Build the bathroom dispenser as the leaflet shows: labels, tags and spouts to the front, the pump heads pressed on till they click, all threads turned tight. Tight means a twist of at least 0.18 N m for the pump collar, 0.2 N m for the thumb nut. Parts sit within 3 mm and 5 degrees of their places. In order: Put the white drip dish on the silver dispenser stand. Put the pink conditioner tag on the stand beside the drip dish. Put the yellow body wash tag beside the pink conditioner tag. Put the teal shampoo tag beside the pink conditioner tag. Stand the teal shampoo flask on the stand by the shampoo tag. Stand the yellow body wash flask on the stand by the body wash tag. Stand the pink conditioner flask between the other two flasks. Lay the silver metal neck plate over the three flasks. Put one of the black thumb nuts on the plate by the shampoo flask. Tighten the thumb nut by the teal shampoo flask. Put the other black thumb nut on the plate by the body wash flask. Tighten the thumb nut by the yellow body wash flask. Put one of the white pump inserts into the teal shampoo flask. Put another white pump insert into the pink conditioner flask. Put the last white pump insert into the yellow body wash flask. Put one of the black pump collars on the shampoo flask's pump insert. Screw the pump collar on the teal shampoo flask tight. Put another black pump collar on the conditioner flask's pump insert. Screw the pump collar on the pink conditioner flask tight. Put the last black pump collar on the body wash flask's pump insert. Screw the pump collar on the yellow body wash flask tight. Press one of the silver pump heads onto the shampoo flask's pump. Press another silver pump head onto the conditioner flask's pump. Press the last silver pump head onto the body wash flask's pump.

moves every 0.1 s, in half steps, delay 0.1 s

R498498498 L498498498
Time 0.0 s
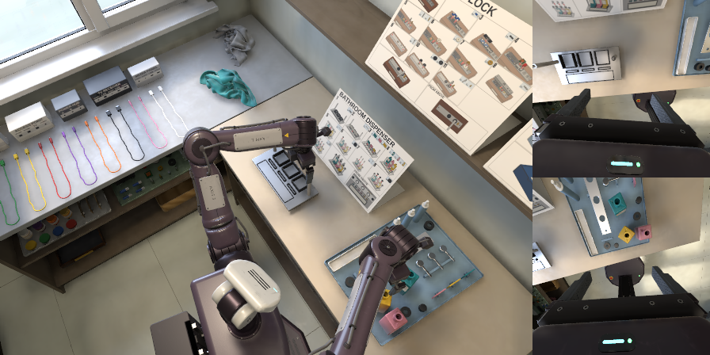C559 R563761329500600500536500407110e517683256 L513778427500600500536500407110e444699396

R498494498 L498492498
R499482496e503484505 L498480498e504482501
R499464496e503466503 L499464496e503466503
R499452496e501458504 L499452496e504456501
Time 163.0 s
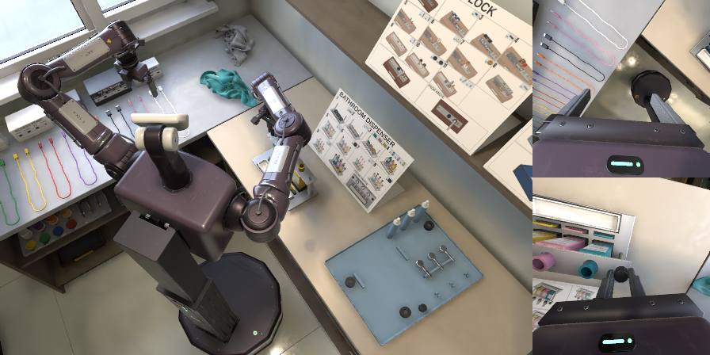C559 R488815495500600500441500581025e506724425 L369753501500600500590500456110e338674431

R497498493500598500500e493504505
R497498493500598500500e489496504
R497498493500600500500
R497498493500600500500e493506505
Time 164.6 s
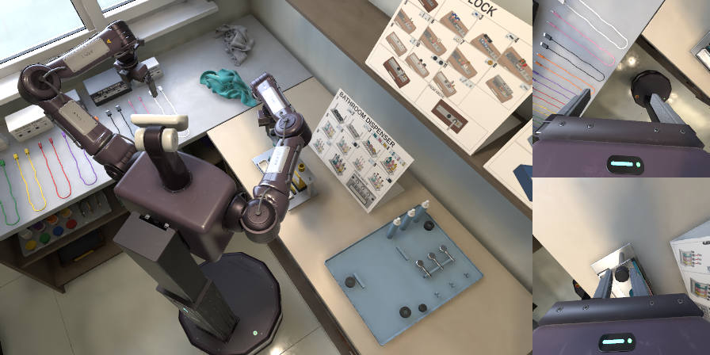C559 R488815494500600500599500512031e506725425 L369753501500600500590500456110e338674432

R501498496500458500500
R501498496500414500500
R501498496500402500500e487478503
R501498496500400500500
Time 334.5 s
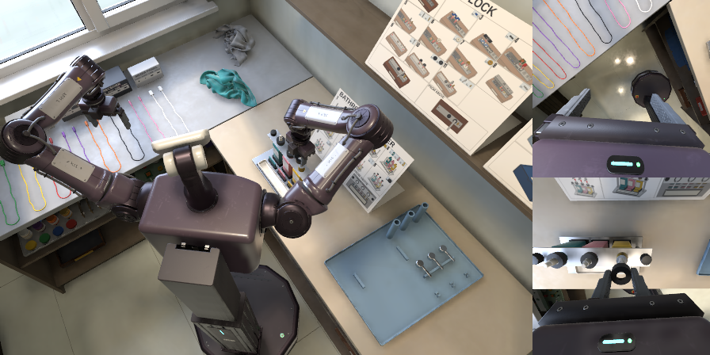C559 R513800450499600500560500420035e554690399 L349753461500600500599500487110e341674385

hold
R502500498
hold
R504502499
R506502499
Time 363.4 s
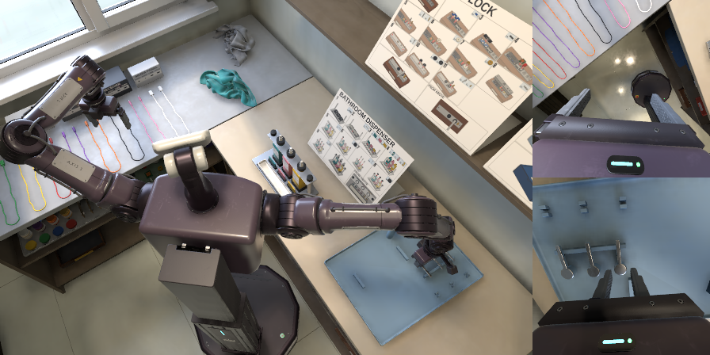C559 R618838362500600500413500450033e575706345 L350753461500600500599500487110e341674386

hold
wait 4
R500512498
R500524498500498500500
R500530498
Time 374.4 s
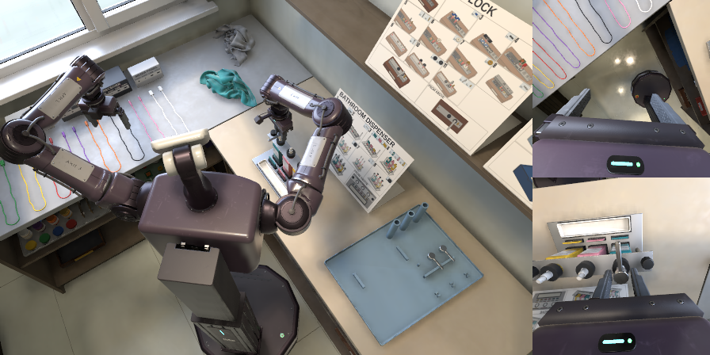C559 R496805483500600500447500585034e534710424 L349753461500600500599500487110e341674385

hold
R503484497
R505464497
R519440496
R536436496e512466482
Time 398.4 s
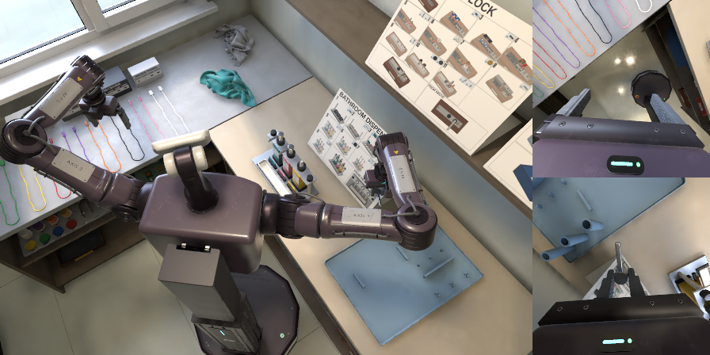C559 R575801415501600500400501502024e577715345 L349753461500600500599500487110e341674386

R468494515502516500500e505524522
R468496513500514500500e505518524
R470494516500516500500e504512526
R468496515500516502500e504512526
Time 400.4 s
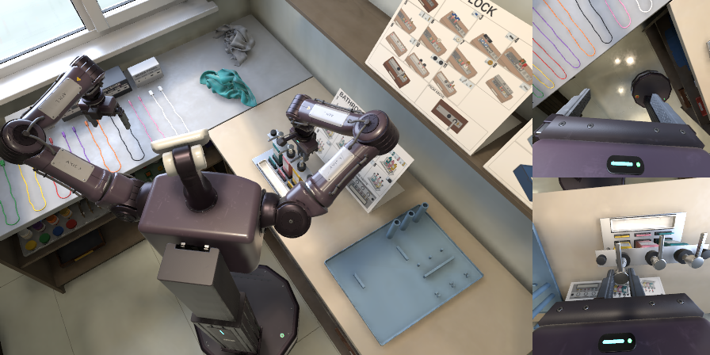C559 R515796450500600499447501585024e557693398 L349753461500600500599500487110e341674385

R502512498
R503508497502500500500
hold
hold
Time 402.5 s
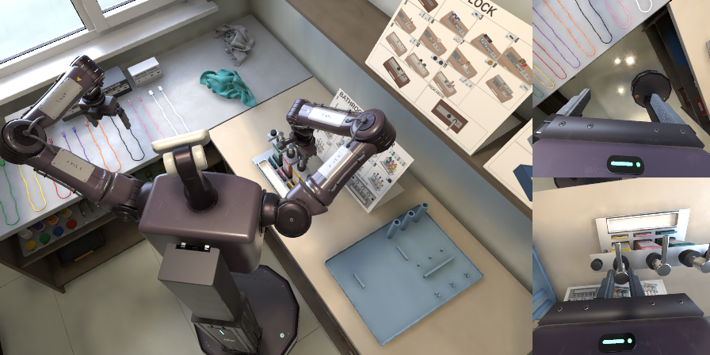C559 R515803451500600500448500585024e557696400 L349753461500600500599500487110e341674385

hold
hold
hold
R502508498
R502514498
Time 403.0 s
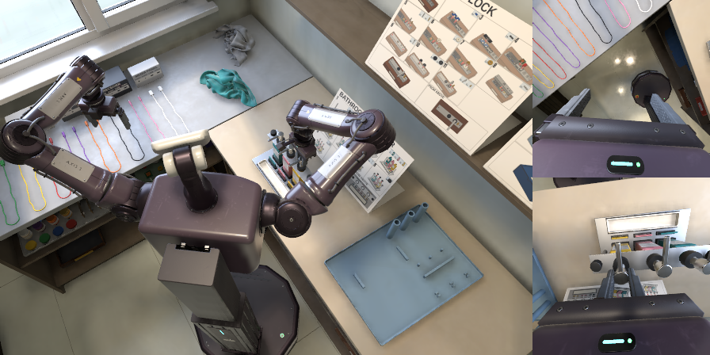C559 R515803451500600500448500585024e557696400 L349753461500600500599500487110e341674385

R502518498
R502518498
R503518497
R502514498
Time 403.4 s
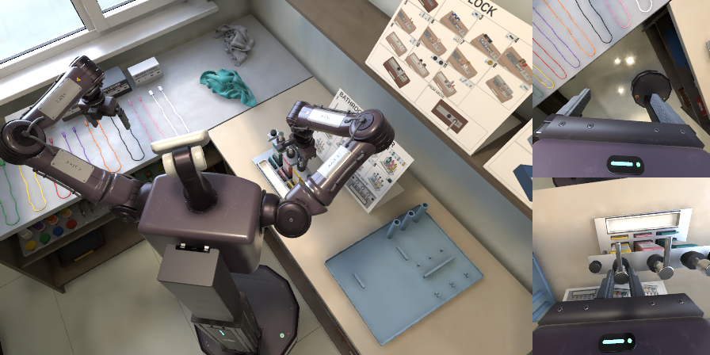C559 R515806451500600500448500585024e556697401 L349753461500600500599500487110e341674386

hold
hold
R503506497
R503500497
R502498498
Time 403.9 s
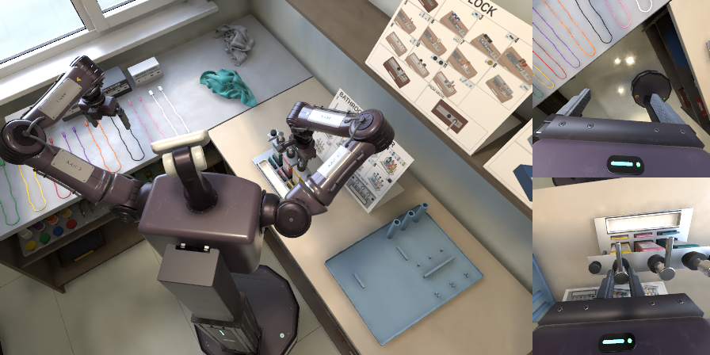C559 R515806451500600500448500585024e556697401 L349753461500600500599500487110e341674386

R502496498
hold
R501496496
hold
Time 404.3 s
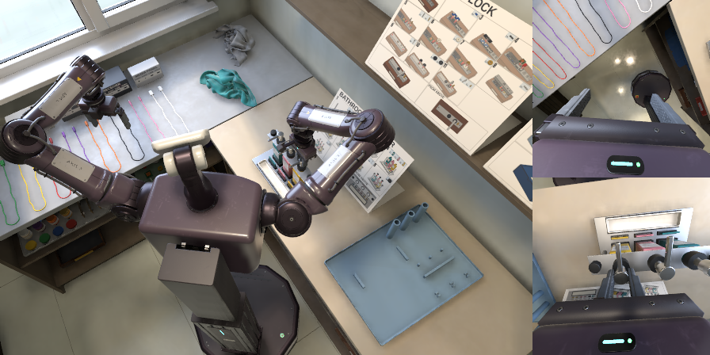C559 R516805451500600500448500585024e557697401 L349753461500600500599500487110e341674385

R500496498
hold
R500498498
R500500498500500500510
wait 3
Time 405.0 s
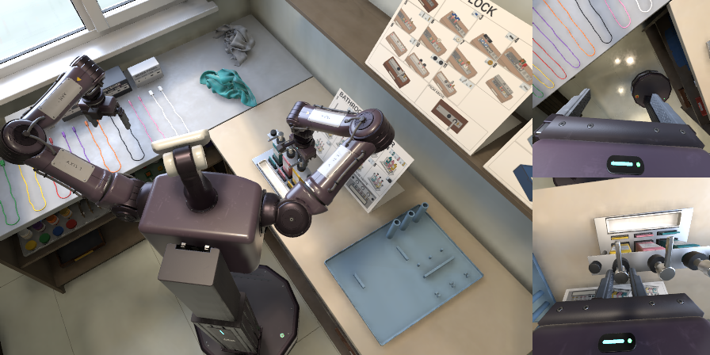C559 R515806451500600500448500585034e556697401 L349753461500600500599500487110e341674385

hold
hold
R501480496
R501458496
R500430498
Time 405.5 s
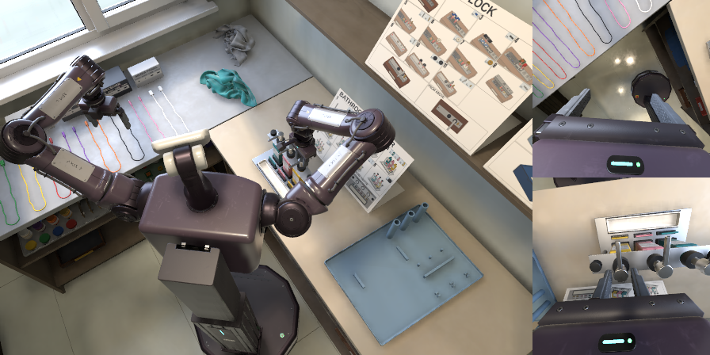C559 R516801451500600500448500585034e557695399 L349753461500600500599500487110e341674385

R500410498500500500526
R500416498e499472475
R501436496
R500460498
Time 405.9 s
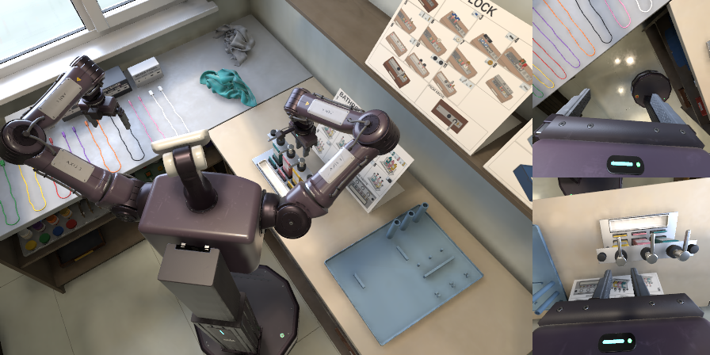C559 R515784450500600500448500585035e557688393 L349753461500600500599500487110e341674385

R502476498
R502486498
R500490498
hold
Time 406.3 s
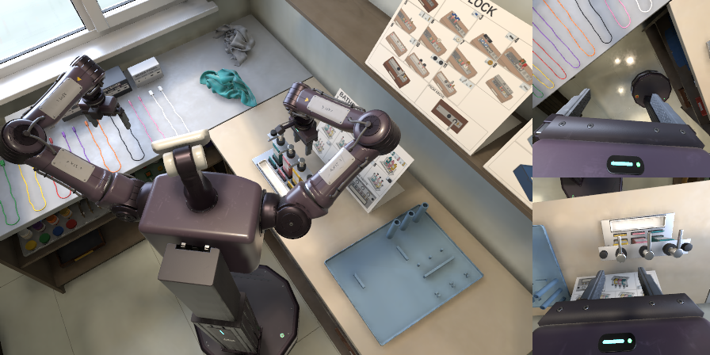C559 R515780451500600500448500585060e556686392 L349753461500600500599500487110e341674385

hold
hold
hold
hold
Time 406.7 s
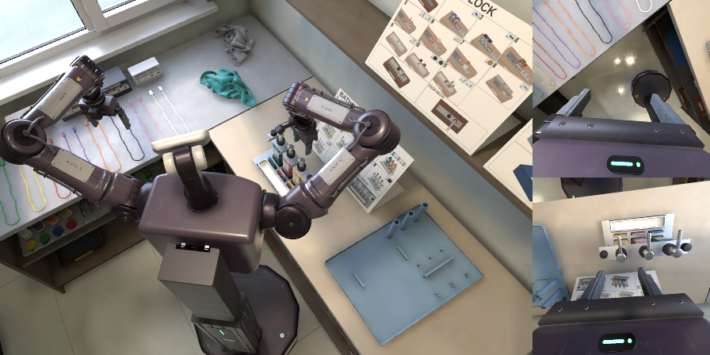C559 R515780451500600500448500585060e556686392 L349753461500600500599500487110e341674385

hold
hold
hold
hold
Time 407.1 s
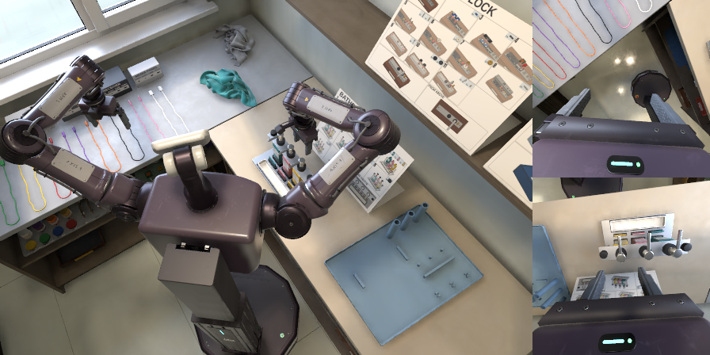C559 R515780451500600500448500585060e556686392 L349753461500600500599500487110e341674385

done
